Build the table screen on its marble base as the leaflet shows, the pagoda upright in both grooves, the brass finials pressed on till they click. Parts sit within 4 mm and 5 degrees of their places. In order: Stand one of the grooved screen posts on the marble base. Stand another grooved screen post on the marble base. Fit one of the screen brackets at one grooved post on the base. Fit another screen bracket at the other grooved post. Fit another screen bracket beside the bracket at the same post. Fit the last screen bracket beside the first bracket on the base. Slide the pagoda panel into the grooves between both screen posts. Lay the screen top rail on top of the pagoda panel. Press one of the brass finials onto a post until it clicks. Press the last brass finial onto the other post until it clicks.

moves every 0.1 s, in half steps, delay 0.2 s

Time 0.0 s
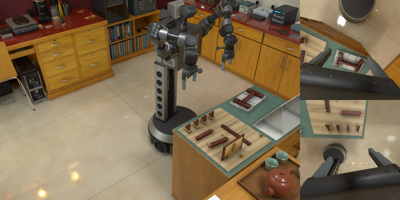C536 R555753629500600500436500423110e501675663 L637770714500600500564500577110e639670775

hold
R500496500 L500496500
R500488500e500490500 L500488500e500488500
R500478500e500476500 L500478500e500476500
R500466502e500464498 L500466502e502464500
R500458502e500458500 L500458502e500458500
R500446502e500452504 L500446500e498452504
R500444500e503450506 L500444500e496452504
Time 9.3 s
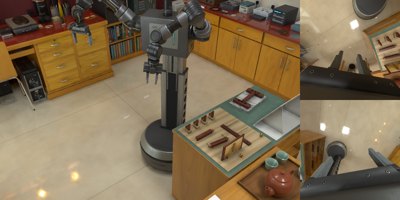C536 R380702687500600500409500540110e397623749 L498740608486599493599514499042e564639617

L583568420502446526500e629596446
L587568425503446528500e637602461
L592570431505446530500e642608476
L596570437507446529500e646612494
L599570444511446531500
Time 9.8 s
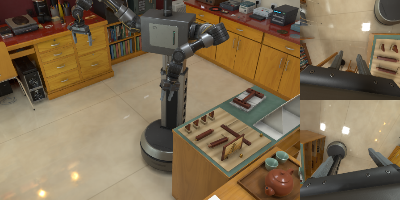C536 R380702688500600500409500540110e397624749 L519757587470594484583535544042e598664604

L602572452511446533500
L603570460513448535500
L607570466513450535500
L608568474515452535500
L611568479518454537500
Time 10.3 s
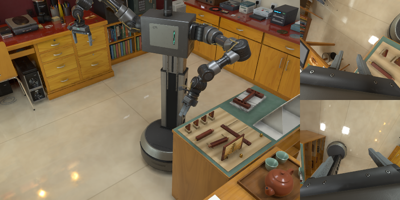C536 R380702687500600500409500540110e397623749 L545775574454585475542546579042e631688612

L611566487520456536500
L614566495522458538500e566542560
L613564501522460538500e553536555
L615564507522462538500e541538546
L616564515524464538500
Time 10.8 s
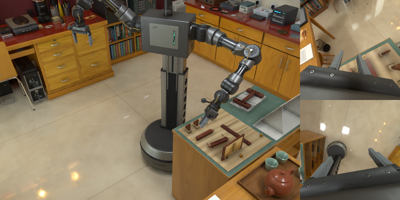C536 R380702688500600500409500540110e397623749 L573793570440573467493536593042e650701627

L614562519524466536500
L605562524521470532500
L593566525519474528500
L562564520514482521500
L533562513509490513500
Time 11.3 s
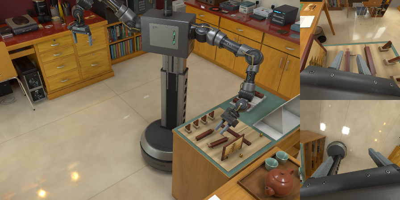C536 R380702688500600500409500540110e397624749 L602809575430560461458509590042e654713635

L508546503503496508500
L496530498
hold
L498502498
hold
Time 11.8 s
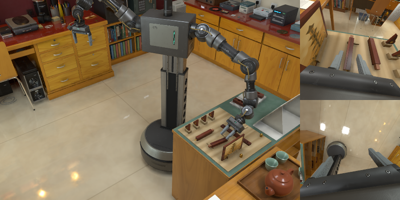C536 R380702687500600500409500540110e397624749 L607821576427556460452500588042e650726636

hold
hold
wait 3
L494510499
L487522495502498500500
L481534490
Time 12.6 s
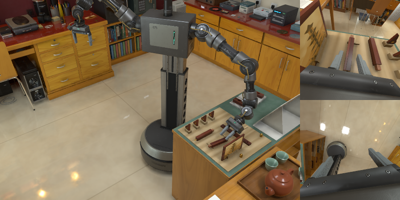C536 R380702688500600500409500540110e397624749 L607821576427556460452501588042e650726636

L479538488
L483532492
L489520495
L496510498
hold
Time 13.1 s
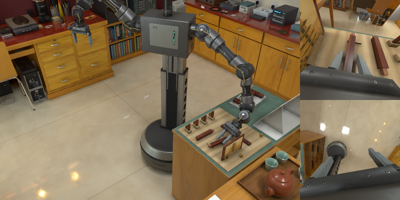C536 R380702687500600500409500540110e397624749 L603829574428556460451500587042e644734635

hold
L500500500500500500460
L500500500500500500460
L500500500500500500460
hold
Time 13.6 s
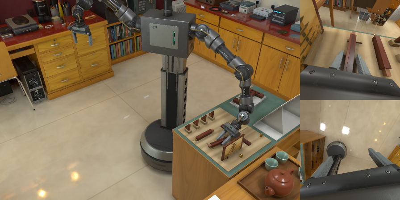C536 R380702688500600500409500540110e397624749 L603830574428556460451500587025e643735635

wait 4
L500490500
L502482502
L509466511506496499500
L517458529518494502500
L535452555534488503500
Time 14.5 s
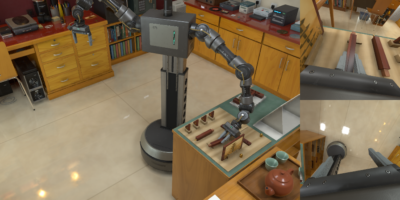C536 R380702687500600500409500540110e397624749 L603827574428557460451499587021e646730635

L550458582551482505500
L562462603563476504500
L569468614571472503500
L574470620572468499500
L574470620572466497500
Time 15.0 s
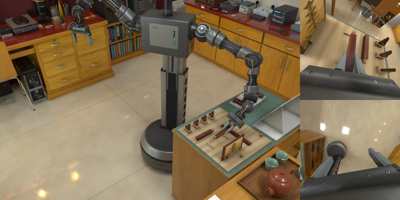C536 R380702688500600500409500540110e397624749 L614817592432568473439467572021e661709643

L572470620572464493500
L574468622571462491500
L574468622569462487500
L576468621569462485500e523464550
L576468619567462482500e519468548
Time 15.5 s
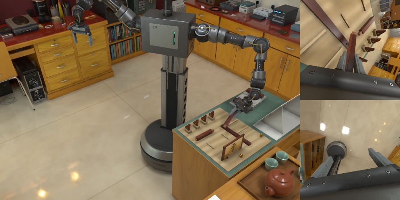C536 R380702688500600500409500540110e397624749 L632809623440580499421441519021e671694657

L573468618566460480500e516474541
L573466618564460476500
L573466618564460472500
L573466616561462468500
L568468606555466469500
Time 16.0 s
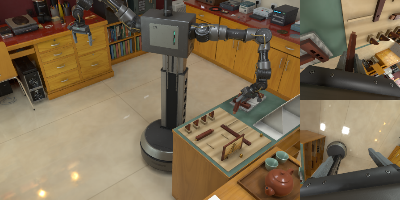C536 R380702688500600500409500540110e397623749 L651801653450583526417462460021e674686668

L554478581542474474500
L538492557528482481500
L519504528515490491500
L507510511
hold
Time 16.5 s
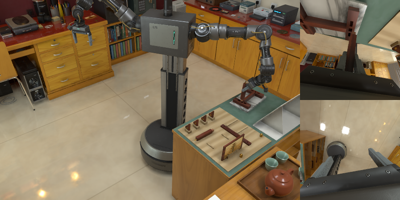C536 R380702688500600500409500540110e397623749 L664796674458579545425498434021e674684669

L500502500
hold
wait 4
L500502498
L498506498
L498510496502500500500
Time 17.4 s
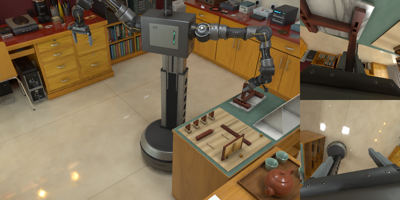C536 R380702688500600500409500540110e397623749 L664797674459579545426500433021e674685668

L498510496
L500512498
L500512500500500498500
L500512500
L500510500
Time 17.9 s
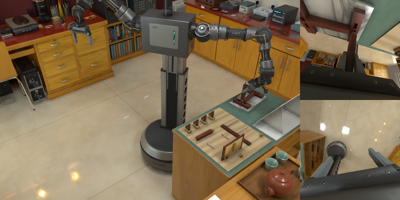C536 R380702687500600500409500540110e397623749 L664800674459578546426500433021e674687665

L500512500
L500512500
L500512500
L500512500
L500512500
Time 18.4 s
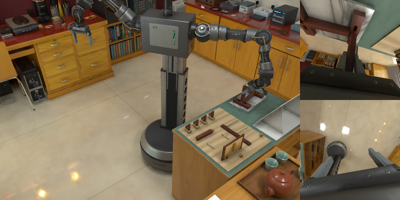C536 R380702688500600500409500540110e397623749 L664803674459579546426501433021e673689664

L500512500
hold
L500506500500500500500
hold
hold
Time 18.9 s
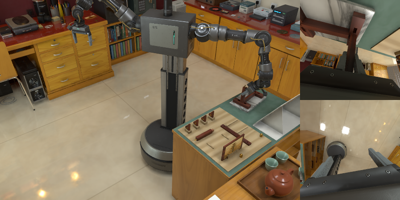C536 R380702688500600500409500540110e397623749 L664805674459579546426501433021e673690662

L502500500
hold
hold
hold
L500500500500500500500
hold
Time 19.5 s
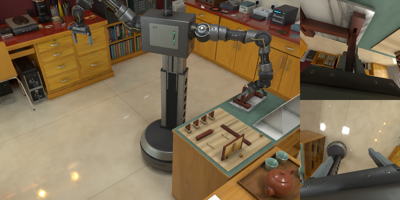C536 R380702688500600500409500540110e397623749 L664805674458578546426500433021e673690662

hold
hold
L500500500500500500521
hold
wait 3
L500492500
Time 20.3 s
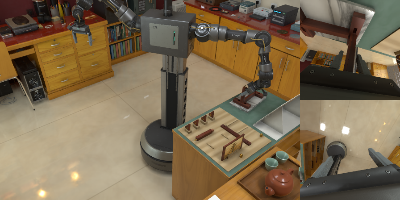C536 R380702688500600500409500540110e397623749 L664805674458578546426500433042e673691662

L500482498
L502462498500500498500
L502440496
L501418494500498498500
L493410491500496498500
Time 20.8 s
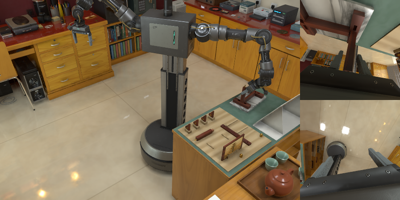C536 R380702687500600500409500540110e397623749 L664798673459579546426501433042e674685667

L476422476501490490500
L454442458504484482500
L432478436505476471500
L416510420505468465500e500530484
L409532412503464464500
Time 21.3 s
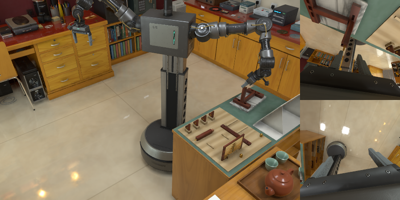C536 R380702688500600500409500540110e397623749 L656782665465583543435511425042e675676675

L407540410500462462500
L409542414500462462500
L407542412499462464500
L407542412497462464500
L407542412495460464500
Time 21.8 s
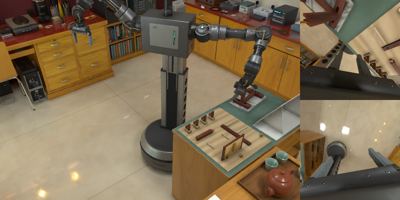C536 R380702688500600500409500540110e397623749 L634791643481592535468528410042e671689659

L409542412493460467500
L409540412491458467500
L407540412489458467500e408558394
L407540412489458467500e391544392
L407540414487458467500e377526393
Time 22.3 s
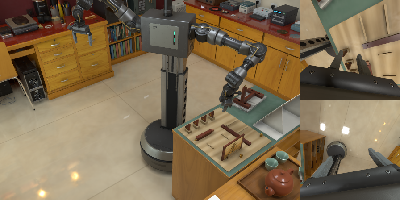C536 R380702688500600500409500540110e397623749 L610802620499597526510526404042e654706633

L407540414485460469500e364510398
L414542418483462471500e359510413
L422544423483464473500e361514431
L443546445486472479500e387518454
L462544463489482487500e417520474
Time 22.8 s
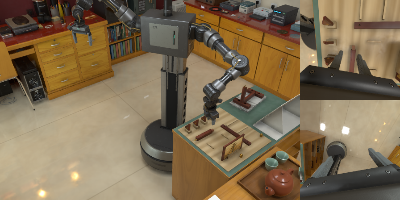C536 R380702687500600500409500540110e397623749 L588812599517597517547507412042e621711609

L484536483493490495500
L498526496
L502514502
hold
hold
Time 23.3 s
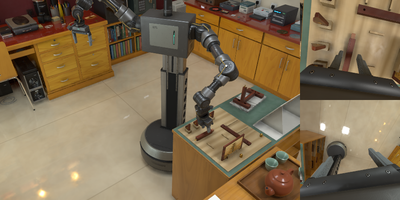C536 R380702688500600500409500540110e397623749 L583820594521597514555500417042e609715606

hold
hold
hold
L502500500
hold
hold
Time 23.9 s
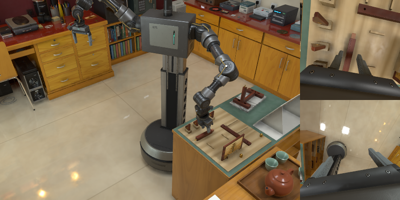C536 R380702688500600500409500540110e397623749 L583820594521597514555500417042e609715606

hold
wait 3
L500514502
L502528502
L504544504502502500500
L504552504
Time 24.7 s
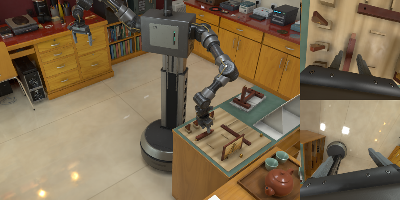C536 R380702688500600500409500540110e397623749 L583823594521597514555500417042e609716606

L504544504
L502526502
L502510500498500500500
hold
hold
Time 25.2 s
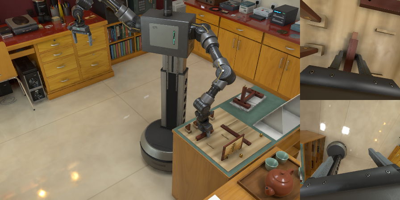C536 R380702687500600500409500540110e397623749 L584832595521597514555500416042e606722607

L500498500500500500460
L500500500500500500460
L500500500500500500460
L500500500500500500473
hold
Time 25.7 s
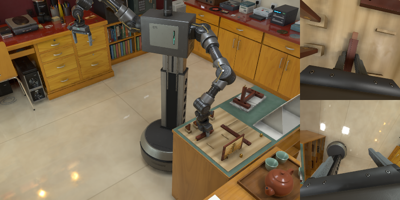C536 R380702688500600500409500540110e397623749 L584832595521597514555500416022e606722608

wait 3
L500492500
L500482500
L502464498498500500500
L505446491496498502500
L510426475486494505500
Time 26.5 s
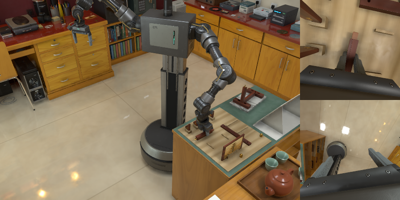C536 R380702687500600500409500540110e397623749 L584828595521597514555500416021e608720607

L518414458479490508500e565436506
L527410441467488513500
L536406430460484518500
L542404430454482520500
L546402433452480525500
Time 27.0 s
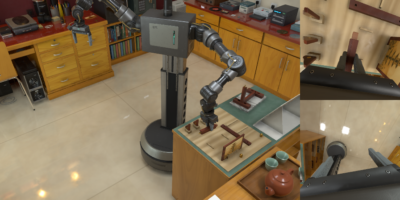C536 R380702687500600500409500540110e397623749 L589807583512599493562487423021e626705611

L543408446456482524500
L540414456460484522500
L531436469469488517500
L522456480479492512500
L509480491491498507500
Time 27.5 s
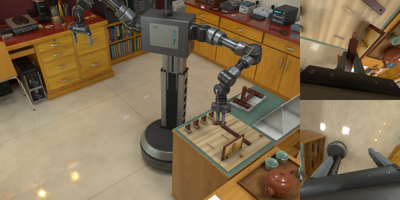C536 R380702688500600500409500540110e397623749 L600785570498591459576475441021e650697627

hold
L500500500
hold
hold
B504500497
B514500488
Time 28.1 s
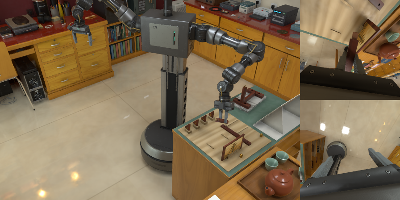C536 R380702687500600500409500540110e397623749 L601783569495589455578475442021e653696630

B529499475
R493504493 L493504493 B543498461
L489504489 B554497452
L489502491 B559497450
B558497452
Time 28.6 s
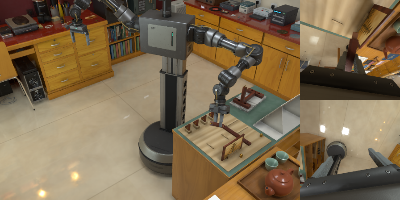C536 R372701688499600500412500547110e392623747 L582782552491589455573475436021e635697604

L500496504 B554497455
B545498462
B533499474
L506498503 B517499487
R506498503 L509498505 B505499499
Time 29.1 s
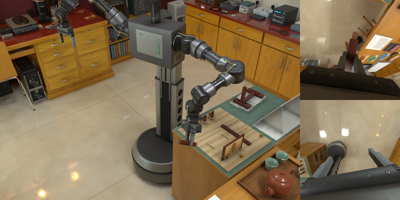C536 R352702689500600500421500561110e383623744 L538783521485589458562475425021e602697567

B499499510
B499499519
B499499527
R497502492 L500502496 B500499534
B500499542
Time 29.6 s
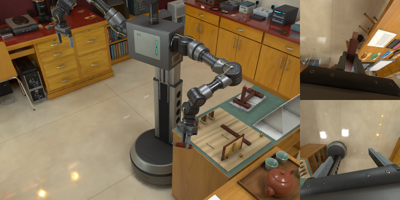C536 R352701685500600500419500559110e380623739 L541782521486589457563475427021e606696570

R500500496 B500499549
B500499555
B500499561
L502500502 B500499568
R500500498 L502500500500498500500 B500499573
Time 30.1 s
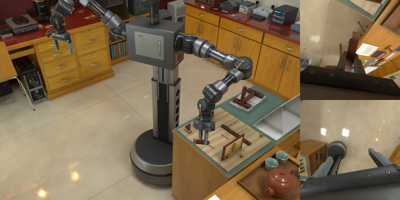C536 R356702657500600500411500545110e375623714 L571783528493589455575475439021e629696590

B500499576
B500499579
B501499583
R502498502 B501499584
B500499585
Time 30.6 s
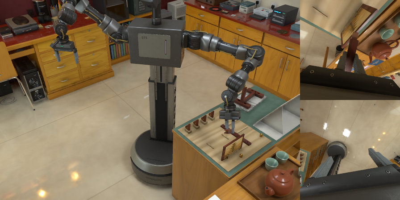C536 R373702617500600500402500518110e377623676 L616783552506589455589475462021e654696629

B500499586
B501499584
B501499583
B501499581
B500499578
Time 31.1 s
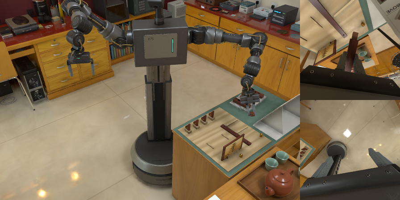C536 R406702579500600500401500487110e390623637 L656783593520589459596475492021e669696677

B500499574
B501499569
B501499564
B501499560
R498502498 B501499552
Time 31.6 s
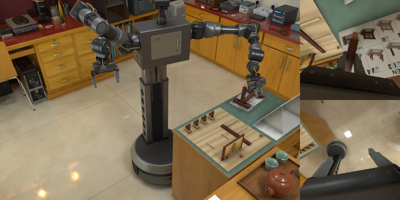C536 R442702556500600500408500461110e411623607 L679783637530589466595475518021e669696721

L498500498 B501499545
R496500500 B501499538
L498498498 B501499530
B500499522
B500499514
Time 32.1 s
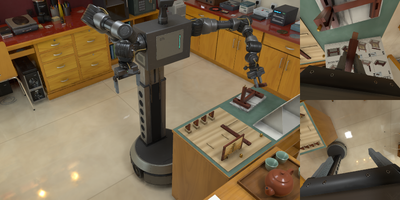C536 R468702546500600500416500445110e427623593 L688783667535589472591475534021e664697745

R496500500 L500498496500502500500
hold
hold
hold
R500500502
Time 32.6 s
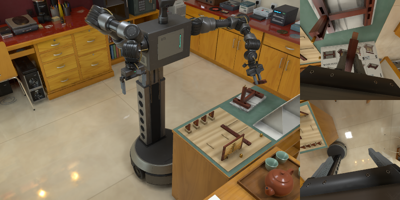C536 R472702545500600500418500443110e429623591 L688783673536589473590475537021e663697749

hold
hold
hold
hold
L503506506494498497500 B500500500
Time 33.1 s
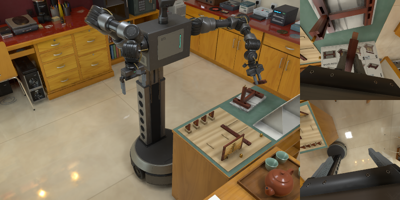C536 R472702545500600500418500443110e429623591 L689783673536589473590475537021e663697749

L508516517485496493500
L515526535473492489500
L521530548460488484500
L524530558452486482500
L526526560450486483500
